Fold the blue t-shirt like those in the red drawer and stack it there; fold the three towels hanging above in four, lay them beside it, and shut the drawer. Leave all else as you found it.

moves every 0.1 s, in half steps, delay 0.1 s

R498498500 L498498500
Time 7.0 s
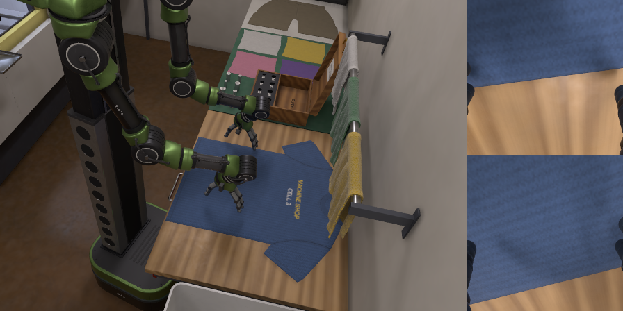C545 R518809495500600500591500458126t500425646i512574647m488574647e452728483 L537816589500600500409500542126t500575645i512426647m488426647e471734581

E497502
E489478
E478443
E469406
E464388
E465389
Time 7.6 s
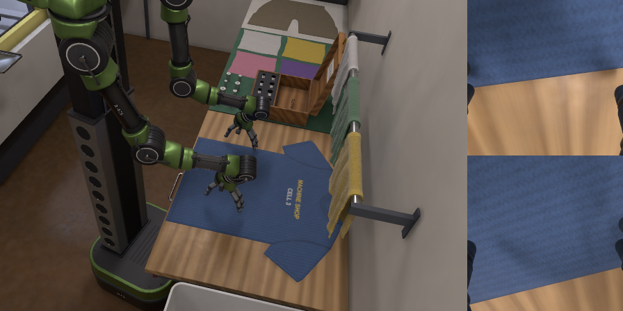C545 R518809495500600500591500458126t500425646i512574647m488574647e452728483 L537816589500600500409500542126t500575645i512426647m488426647e471734581

E471410
E482443
hold
hold
hold
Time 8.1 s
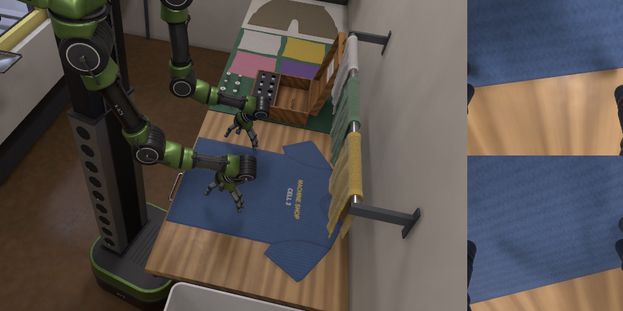C545 R518809495500600500591500458126t500425646i512574647m488574647e452728483 L537816589500600500409500542126t500575645i512426647m488426647e471734581

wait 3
E501500
E515500
E541500
E573500
E604500
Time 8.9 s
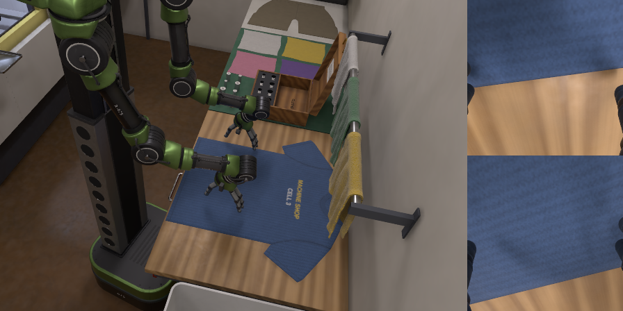C545 R518809495500600500591500458126t500425646i512574647m488574647e452728483 L537816589500600500409500542126t500575645i512426647m488426647e471734581

E629500
E644500
E649500
E641500
E623500
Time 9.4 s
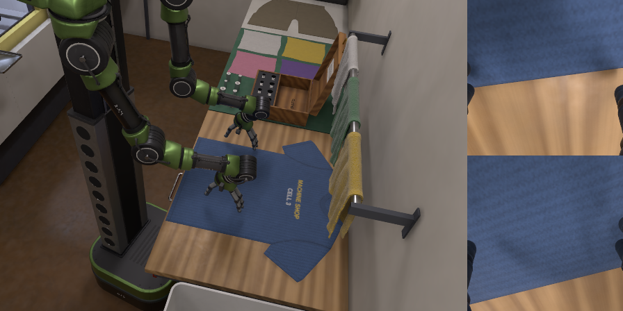C545 R518809495500600500591500458126t500425646i512574647m488574647e452728483 L537816589500600500409500542126t500575645i512426647m488426647e471734581

E596500
E561500
hold
hold
R497500499
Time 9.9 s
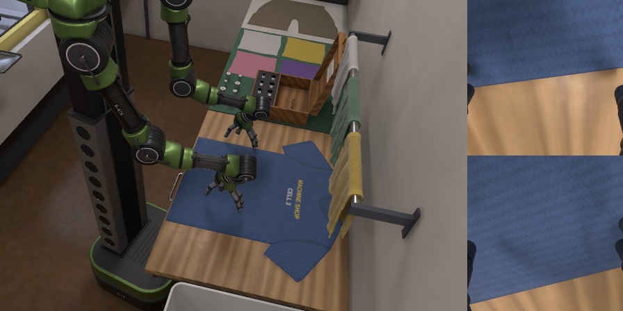C545 R518809495500600500591500458126t500425646i512574647m488574647e452728483 L537816589500600500409500542126t500575645i512426647m488426647e471734581

hold
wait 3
E495500
E481500
E461499
E438498
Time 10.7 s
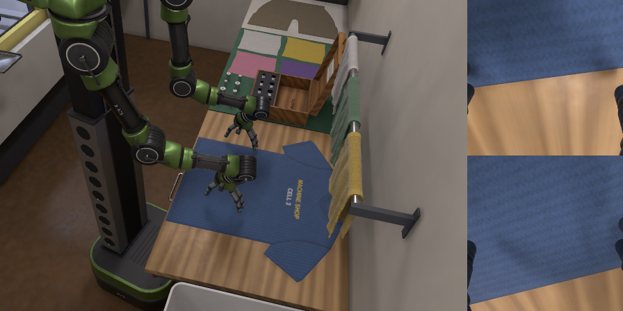C545 R518810495500600500591500458126t500425646i512574647m488574647e452728483 L537816589500600500409500542126t500575645i512426647m488426647e471734581

E416498
E395497
E375496
E358496
E343496
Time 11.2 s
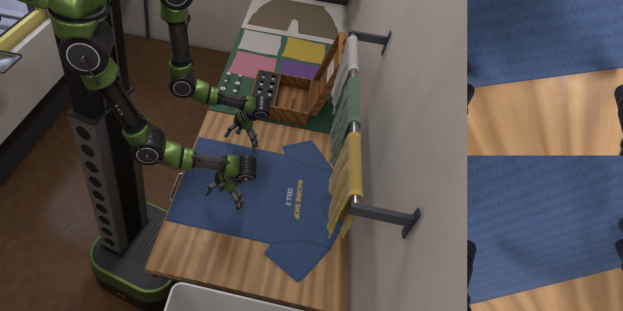C545 R518810495500600500591500458126t500425646i512574647m488574647e452728483 L537816589500600500409500542126t500575645i512426647m488426647e471734581

E331495
E323495
E318495
E316495
E317495
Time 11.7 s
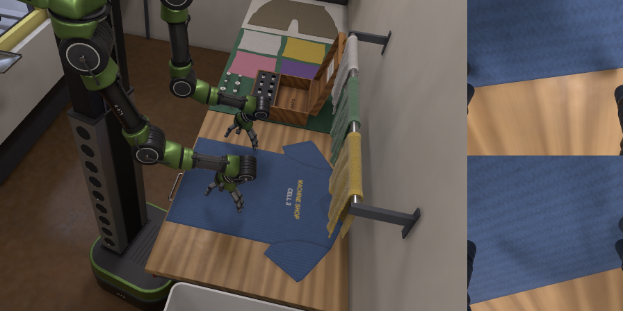C545 R518810495500600500591500458126t500425646i512574647m488574647e452728483 L537816589500600500409500542126t500575645i512426647m488426647e471734581

E322495
E331495
E343495
E357495
E374496
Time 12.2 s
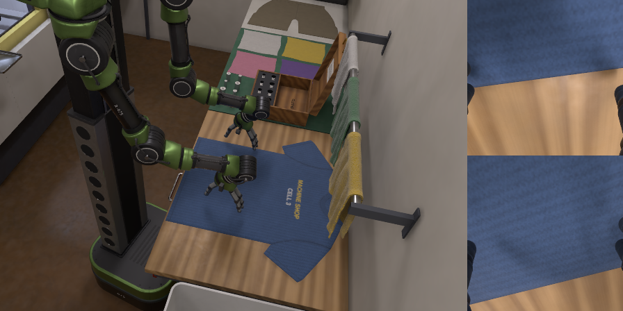C545 R518810495500600500591500458126t500425646i512574647m488574647e452728483 L537816589500600500409500542126t500575645i512426647m488426647e471734581

E393497
E414498
E437498
E461499
hold
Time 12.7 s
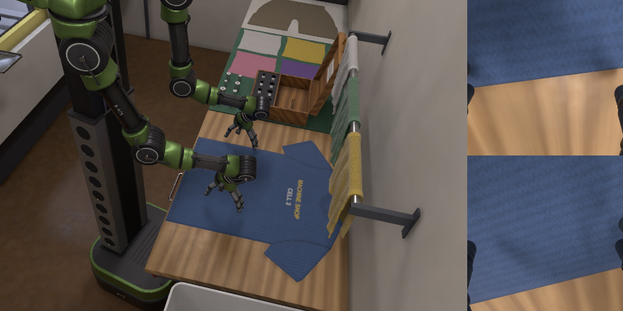C545 R518810495500600500591500458126t500425646i512574647m488574647e452728483 L537816589500600500409500542126t500575645i512426647m488426647e471734581

hold
hold
hold
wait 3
E509502
E530508
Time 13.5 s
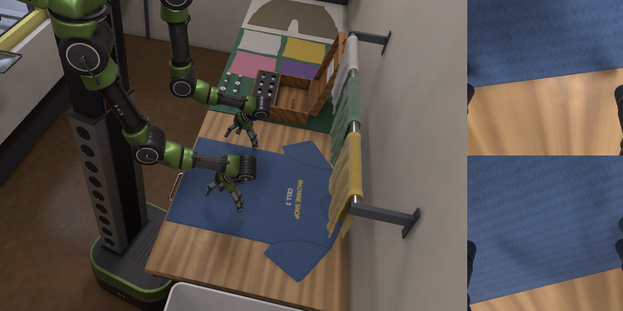C545 R518809495500600500591500458126t500425646i512574647m488574647e452728483 L537816589500600500409500542126t500575645i512426647m488426647e471734581

E559517
E591526
E618535
E640541
E654545
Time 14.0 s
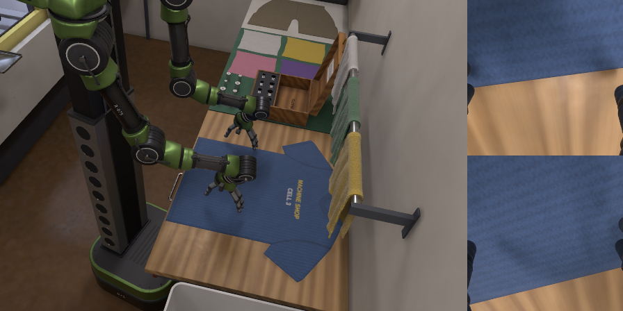C545 R518810495500600500591500458126t500425646i512574647m488574647e452728483 L537816589500600500409500542126t500575645i512426647m488426647e471734581

E659546
E654545
E640541
E619535
E591526
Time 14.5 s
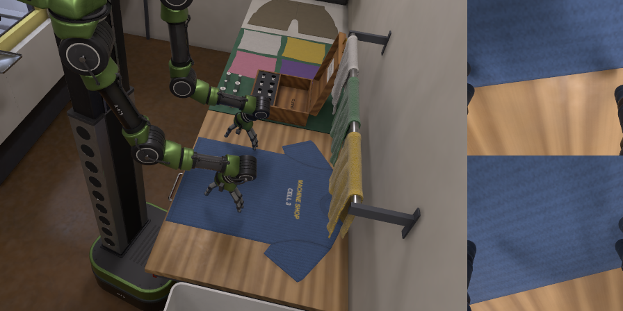C545 R518810495500600500591500458126t500425646i512574647m488574647e452728483 L537816589500600500409500542126t500575645i512426647m488426647e471734581

E557516
hold
hold
hold
hold
